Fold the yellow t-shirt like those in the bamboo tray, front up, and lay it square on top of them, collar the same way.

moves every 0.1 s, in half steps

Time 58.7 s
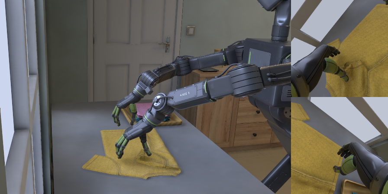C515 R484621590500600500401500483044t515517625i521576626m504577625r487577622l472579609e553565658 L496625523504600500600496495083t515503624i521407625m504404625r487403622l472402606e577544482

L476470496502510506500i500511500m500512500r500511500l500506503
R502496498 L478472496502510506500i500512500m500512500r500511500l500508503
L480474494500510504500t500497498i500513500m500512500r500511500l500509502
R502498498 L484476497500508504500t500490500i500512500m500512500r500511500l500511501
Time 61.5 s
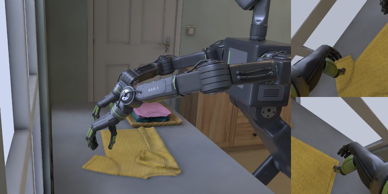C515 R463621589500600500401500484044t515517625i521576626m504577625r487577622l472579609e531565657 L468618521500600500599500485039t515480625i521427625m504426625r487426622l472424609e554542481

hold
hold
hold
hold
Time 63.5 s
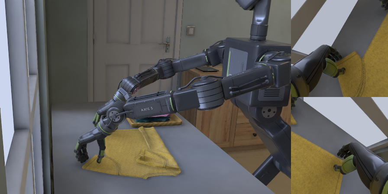C515 R463628585500600500401500483036t515521625i521572625m504573625r487573622l472575609e532569653 L459628514500600500595500468036t515479624i521428625m504427625r487428622l472425609e551556488

hold
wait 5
L502496500
hold
hold
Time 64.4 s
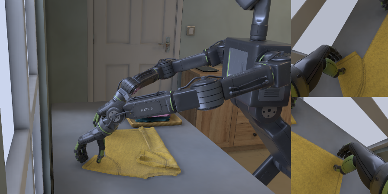C515 R463628585500600500401500483036t515521625i521572625m504573625r487573622l472575609e532569653 L459628514500600500595500468036t515479624i521428625m504427625r487428622l472425609e551556488

hold
R500502500 L504500502
R496508502 L504504504
R496510502 L502506506
R496508502 L502506506
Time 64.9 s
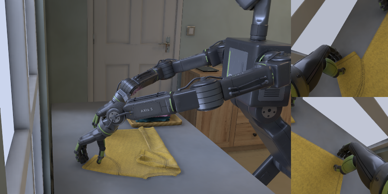C515 R462630586500600500401500483036t515521625i521572625m504573625r487573622l472575609e532570652 L459629515500600500595500468036t515479624i521428625m504427625r487428622l472425609e551557489

R498504500
hold
hold
hold
R502500500 L504500500
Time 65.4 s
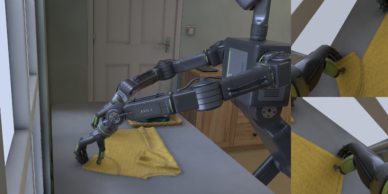C515 R462631586500600500402500483036t515521625i521572625m504573625r487573622l472575609e532570652 L459630515500600500595500468036t515479624i521428625m504427625r487428622l472425609e551558489

R502502500 L502502500
R502502500
L504498502
hold
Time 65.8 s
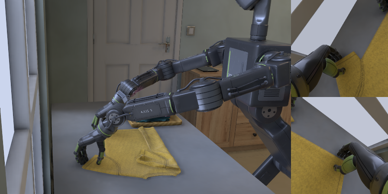C515 R462631586500600500402500483036t515521625i521572625m504573625r487573622l472575609e532571652 L459631515500600500595500468037t515479624i521428625m504427625r487428622l472425609e551558490

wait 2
R502502500 L504500500
R502504500 L504502500
hold
L502502500
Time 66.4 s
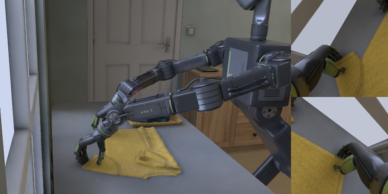C515 R462631586500600500402500483036t515521625i521572625m504573625r487573622l472575609e532571651 L459631515500600500595500468036t515478624i521428625m504427625r487428622l472425609e551558490

hold
hold
L506502500r500503500l500503500
L508502499t500494500i500503500m500501500r500505500l500506500
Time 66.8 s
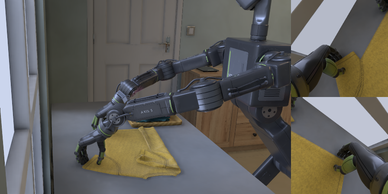C515 R462631586500600500402500483036t515521624i521572625m504573625r487573622l472575609e532571651 L459631515500600500595500468036t515478624i521428625m504427625r487428622l472426609e551558490

Rt501500499 L508502497t501489498i500506499m500503499
L508502499t501486497i499508498m500504499r500503500
L508502499t501488497i499507498m500504499r500503500l500503500
Rt501500500 L508500499m500504500r500503500
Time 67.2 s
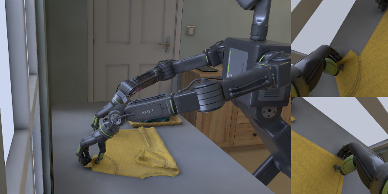C515 R462632586500600500402500483037t515521623i521572625m504573625r487573622l472575609e532571651 L460631515500600500595500468015t516464621i520437623m504432624r487434622l472432609e552558488

Rt501500501 L508498499i500503500r500503500l500503500
L506498498t500497500m500503500
L506498498i500503500m500503500r500503500l501503500
L506498498t500497500
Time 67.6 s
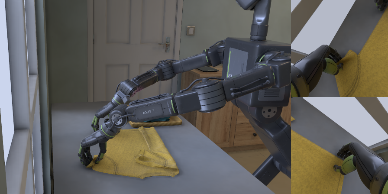C515 R462631586500600500402500483037t515521624i521572625m504573625r487573622l472575609e532571651 L461631515500600500595500468008t516460621i520440623m504436624r487437622l472435609e552558487

L506498498t500497500i500503500m500503500r500503500l500503500
Rt501501500 L506498498i500503500
L506498498t500497500i500503500m500503500r500503500l500503500
Lt500497499i500503500m500503500r500503500l500503500
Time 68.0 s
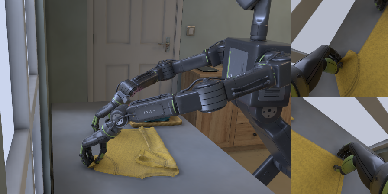C515 R462631586500600500402500483036t515521624i521572625m504573625r487573622l472575609e532571651 L462631514500600500595500468003t516458621i520442624m504439624r487441622l472439609e553557486

L504498500t500496499i500504499r500503500l500503500
L506498500t500496499m500503500r500503500
Rt501501501 Li500504499l500502500
Lt500495499i500505499
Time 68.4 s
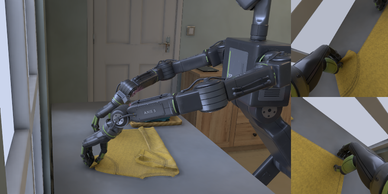C515 R462631586500600500402500483036t515521625i521572625m504573625r487573622l472575609e532571651 L462631514500600500595500468001t516458622i521442624m504441625r487444622l472442609e553557485

L502498500t500495498m500502499r500501500l500502500
L504498498t500494498i500506498m500503499r500502500
Rt502500500 Ll500502500e498496502
hold
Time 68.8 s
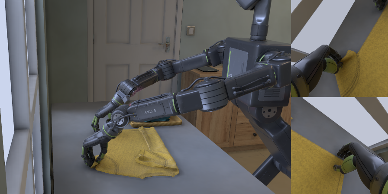C515 R462631586500600500402500483036t515521625i521572625m504573625r487573622l472575609e532571651 L463631514500600500595500468000t516458622i521443624m504442624r487446622l472444609e553556485

hold
hold
Rt501501499
hold
hold
L502500502
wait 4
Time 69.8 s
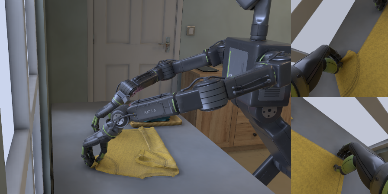C515 R462631586500600500402500483036t515522624i521572625m504573625r487573622l472575609e532571651 L463631514500600500595500468000t516458622i521443624m504443624r487446622l472444609e553556485

Rt501500501 L504494500
L504486500
L504478500500500502500
R504504502 L504474500502498504500
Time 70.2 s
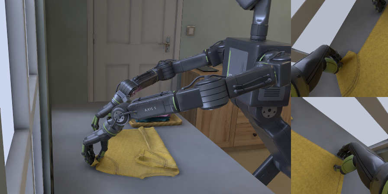C515 R462631586500600500402500483036t515521625i521572625m504573625r487573622l472575609e532571651 L463629514500600500595500467000t516457622i521443624m504443624r487446622l472444609e553555484

L506470498502498504500
L508466501502498504500
L512464501502496506500
L514462503502494506500
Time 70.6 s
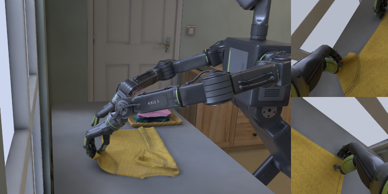C515 R462631586500600500402500483036t515522625i521572625m504573625r487573622l472575609e532571651 L465622514495600501595505470000t516457622i521443624m504443624r487446622l472444609e555550479

L518460503502492506500e514464477
L522460506503490508500e516462475
Rt501499500 L526462506503490508500e520466473
L528466506501490508500
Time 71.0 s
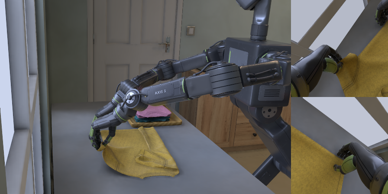C515 R462631586500600500402500483036t515522624i521572625m504573625r487573622l472575609e532571651 L469614515489599503597512477000t516457622i521443624m504443624r487446622l472444609e559542473

L530470506502490506500t501494498
L530474506502488506500
L528478506502490506500
L526482506502492504500
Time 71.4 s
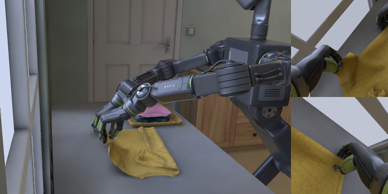C515 R462631586500600500402500483036t515522624i521572625m504573625r487573622l472575609e532571651 L474609516484599502597517484000t516457622i521443624m504443624r487446622l472444609e563540468

L516490503502494502500
hold
hold
Rt500498500
hold
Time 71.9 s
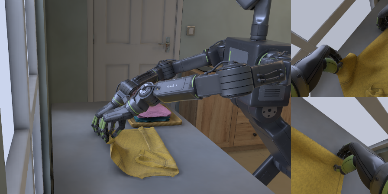C515 R462631586500600500402500483036t515521624i521572625m504573625r487573622l472575609e532571651 L475608517483598503598517487000t516457622i521443624m504443624r487446622l472444609e564541467

L502496500
hold
L502494500
hold
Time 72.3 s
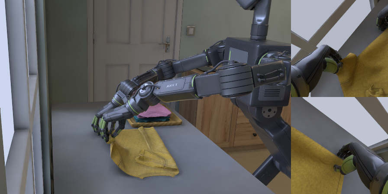C515 R462631586500600500402500483036t515521624i521572625m504573625r487573622l472575609e532571651 L475607517483598503598517486000t516457622i521443624m504443624r487446622l472444609e564541467

hold
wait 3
R506504502t500501500i500499500r500495500l500494500
R508504503t500506500i500497500m500498500
R510504503t500500501i500499500m501500500r500496500
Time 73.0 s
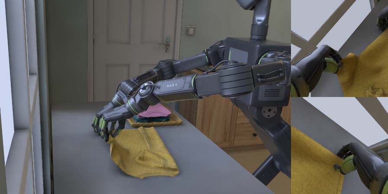C515 R462631586500600500402500483033t515523624i521571625m504572625r487569622l472570610e532571652 L475607517483599503598517487000t516457622i521443624m504443624r487446622l472444609e564540467

R510504503t501504500i500498500m500498500r500497500l500498500
R508504503t501509498i500495499m500496499r500497500l500498500
R508504503t501512497i500492498m500495499
R508502503t501511497m500496499r500498500l501498500
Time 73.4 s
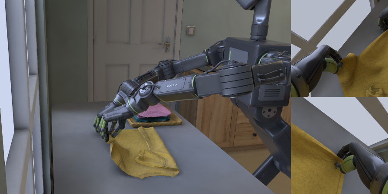C515 R464632586500600500402500483023t516530623i521567625m504569625r487566622l472568610e532571653 L475607517483599503598517487000t516457622i521443624m504443624r487446622l472444609e564540467

Ri500496500m500497500r500498500l501497500
R506500502t500504499i500497500m500497500r500498500
R508498503r500498500l500498500
Rt500502500i500497500m500497500r500497500l500498500 L502498500
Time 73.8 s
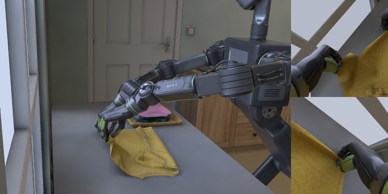C515 R465632586500600500402500483009t516539621i521561624m504565624r487563621l473565610e533571654 L475607517483599503598517486000t516457622i521443624m504443624r487446622l472444609e565540467

R504498500t500502500l500498500
R504498500t500502500i500497500m500498500r500497500l500497500
R506498500t500503500m500498500
Ri500498499m500497500r500498500l500498500
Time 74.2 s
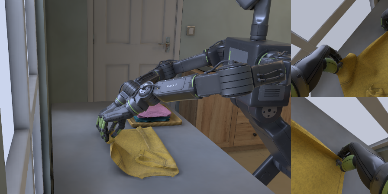C515 R465632586500600500401500483004t517541621i521558624m504562624r487560622l473562610e533571654 L475608516483599503598517486000t516457622i521443624m504443624r487446622l472444609e565540467

R504498502t500503499i500497499r500498500l500498500
Rt500503499m500498500r500498500l500498500
R504498500r500498500
Rt500503499i499496499l500499500
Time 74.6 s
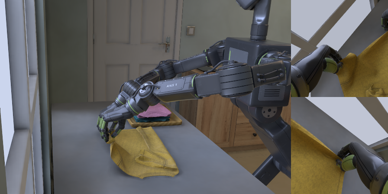C515 R466632586500600500401500483002t517542621i521558624m504560624r487557622l473559610e533571654 L475608517483599503598517486000t516457622i521443624m504443624r487446622l472444609e565540467

Rt500504499m500498500l500499500
hold
Rr500499500l500499500
R502498502t500505499i500495499l500499500
Rm500499500r500499500l500499500
Rr500499500l500499500
Rt500506498i500494498m500498499r500498500l500498500
R502498500i500493498m500497499
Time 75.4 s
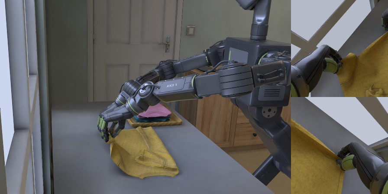C515 R466632586500600500402500483000t516542622i521558625m504558624r487554622l472556610e533571654 L475608516483599503598517487000t516457622i521443624m504443624r487446622l472444609e565540467

R502494500500500502500 L506494502500500502500
R504490500500500504500 L510490503500498502500
R504488502500500504500t500507498 L514490503500496504500
R506488502498500504500r500499500l500499500 L514488503500496504500
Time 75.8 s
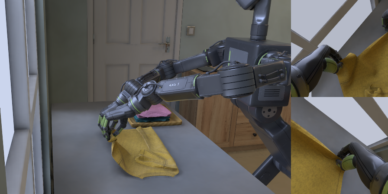C515 R466630586498600500402498483000t516542622i521558625m504557624r487554621l472556610e533571655 L477606517481598502597519488000t516457622i521443624m504443624r487446622l472444609e566541466

R506486500498500506500 L516490501500494504500
R506486502500500506500i499492498m500498500 L518488503500494504500
R508484503499500508500 L522492504500494504500
R508484503497500508500t500508497r500499500l500499500 L524490504502492506500
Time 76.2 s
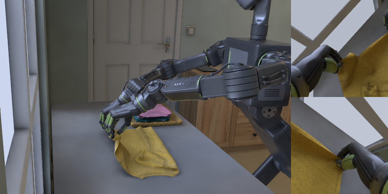C515 R467628587494600499402494483000t516542623i520557625m504556625r487553621l472555609e534571658 L480605517478598501597522492000t516457622i521443624m504443624r487446622l472444609e568541464

R510484503497500510500i500492497m500497499e503494514 L528492504501490508500
R512484503499500510500r500499500 L532492506499490508500
R516484503499500512500 L534492507499490508500e511506491
R520484506497500514500 L536492507499488510500e511506491
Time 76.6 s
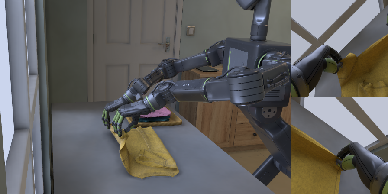C515 R469624587485599497403484483000t516542623i521557625m504556625r487552622l472554609e535571661 L487603518471596500596529500000t515457622i521443624m504443624r487446622l472444609e571544461

R523486508497500514500 L540496505499488512500
R528486506497500516500 L542496507499488512500
R528488506499500516500 L544502507499486512500
R526492506499500516500 L544506507499486512500
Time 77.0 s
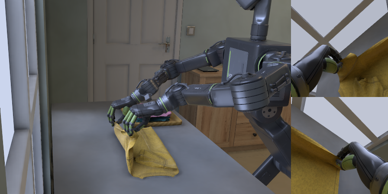C515 R474622588473596496405473483000t516542622i521557625m504556625r487552621l472554609e539572666 L495603520463593496592538510000t515457622i521443624m504443624r487446622l472444609e573547460

R524498506497500516500 L546510508499484512500
R524502504497500516500 L545512510497484514500e493524508
R522500504497500516500 L547516510497486514500
R520500506497500516500 L545518510497486512500
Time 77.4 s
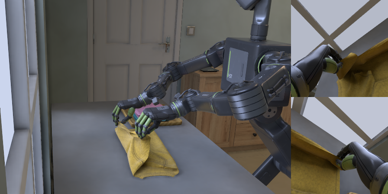C515 R478622589463593494409463484000t516542622i521557625m504556625r487552621l472554609e542576669 L503605521455589491587546518000t515457622i521443624m504443624r487446622l472444609e573553461

R520502504497500516500 L542520507497486512500
R518504503497500516500 L540520507495488512500
R516504503499502514500 L538522507495488510500
R516504503499502512500 L536526507497490510500e490534521
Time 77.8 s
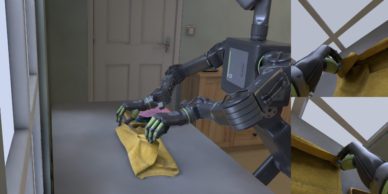C515 R481623590452587492414451485000t516542622i521557625m504556625r487552621l472554609e546580671 L512610523448584483580554526000t515457622i521443624m504443624r487446622l472444609e571562464

R514502501497500512500e508508505 L532528506497490510500e490532521
R514504503497500512500 L528526504497490510500
R512504503499500510500 L522526506495492508500
R512506501499500510500 L518524503496492506500
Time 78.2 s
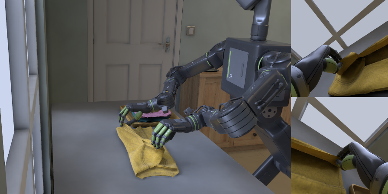C515 R484624590445583491418444486000t516542622i521558625m504556625r487552621l472554609e548582672 L517616524444580478574560529000t515457622i521443624m504443624r487446622l472444609e570569469

R510504501497500510500 L516520501498492504500
R510506501497500508500 L514516503498494504500
R508506503499500508500 L512516503498494504500
R506506502499500508500 L510514503498496504500
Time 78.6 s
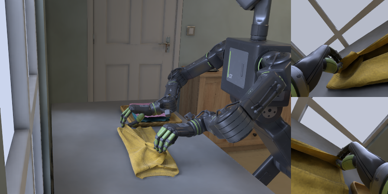C515 R485625590440579489422439486000t516542622i521558625m504556625r487552621l472554609e550584672 L520620524443578474571563532000t515457622i521443624m504443624r487446622l472444609e569574472

R506506500500500506500 L508514501500496504500
R506504500500500506500 L506512500500496504500
R504502500 L504510500500496502500e510520507
R504502500500500504500 L504508500e512520503
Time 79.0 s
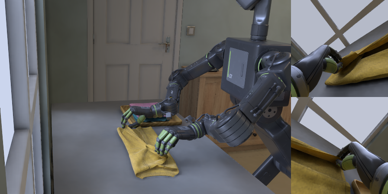C515 R486626590437577489424436487000t516542622i521558625m504556625r487552621l472554609e551586672 L520623524442577472569564534000t515457622i521443624m504443624r487446622l472444609e570578474

R504500500 Le508512501
hold
hold
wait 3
L500500498
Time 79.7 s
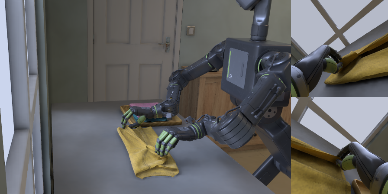C515 R486627590437577489425436486000t516542622i521558625m504556625r487552621l472554609e552586672 L521623524442577472569564533000t515457622i521443624m504443624r487446622l472444609e571579474

hold
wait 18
R502500500 L500500500
R502502500500500498500 L496504500
L496506500500498498500
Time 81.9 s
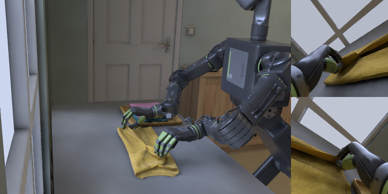C515 R486627590437577489424436486000t516542622i521558625m504556625r487552621l472554609e552586672 L520624524442577472569564533000t515457622i521443624m504443624r487446622l472444609e571580474

R500500500500500496500 L498504498502498496500
R500498500500500496500t500502499i500497498m500502499r500504501l500504500 L498502498502500494500t501500500i500501500m500498501r500496500l500496500
R500496500500500494500t499490501i500506499m500509500r500511501l500511500 L500500500502502494500t500511502i500493501m500491501r500492500l500491500
R502496500501500492500t499482502i500512500m500513501r500515500l500514500 L502496500503500492500t500519503i500488501m500488501r500488500l499486500
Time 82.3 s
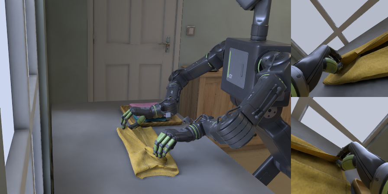C515 R486627590440579489422439486003t516541622i521558624m504559624r487556622l472559610e551586672 L519625524445579473571561535004t515459622i521441625m504440625r487442622l472440609e571579473

R502496500503500488500t499482502i500512501m500511501r500510499l500510500 L504496500505500490500t500517502i500488500m500490500r501492499l499487500
R504496500503500486500r500509499l501508500 L502496500507502487500t500510501i500493500r500491500l501492500
R506496498503500484500t500496500l500506500 L504494500507502485500
R506496498504500480500t500499500m500501500e486480501 L504494500509502483500
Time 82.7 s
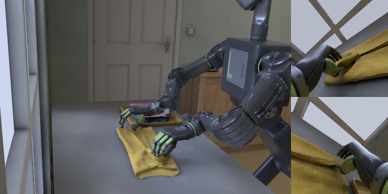C515 R487627591448585491416447485032t515523624i521570625m504570625r487570621l473571610e550584672 L520625524453585477577552537032t515476625i521430625m504430625r487430622l472427609e572577471

R506494500504500478500 L506494500509502483500
R508494501504500478500 L506494502510502481500
R508496501504500480500 L506496502510502481500
R508496501504500480500 L506496502507502483500
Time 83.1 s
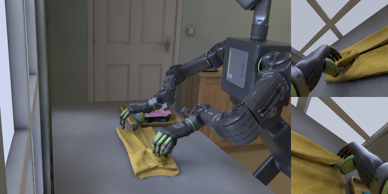C515 R488627591462592493409462484032t515523624i521570625m504570625r487571621l472573610e547580672 L521625525465592484584538539032t515477625i521430625m504430625r487429622l473427609e573574469

R508496501504500480500 L506496502507502483500e499482490
R508496501503498482500 L506496502507502483500
R508496501503500484500 L508496503507502485500
R510498503503500484500 L508498503507502487500
